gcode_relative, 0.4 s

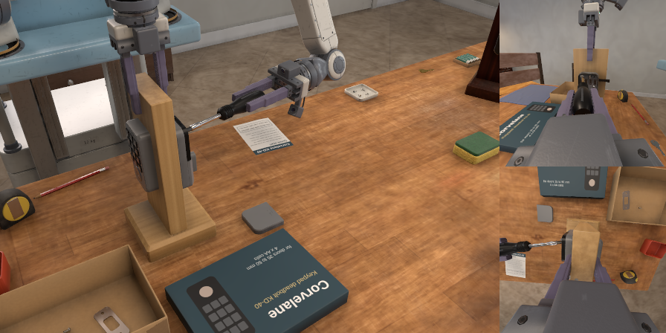R 711 8 285, 1 0 -100, 0 -100 0, 35. L 699 195 228, 21 -98 1, -97 -21 10, 29. Camera 1364 -194 649, -69 41 -60, 52 86 -1

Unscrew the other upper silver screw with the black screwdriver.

T1 G91 G1 X0.1 Y-0.7 Z0.0 A0.0 B0.0 C0.0 S25.1
T2 G91 G1 X2.1 Y0.4 Z-2.2 A-15.2 B49.4 C-7.0 S18.9
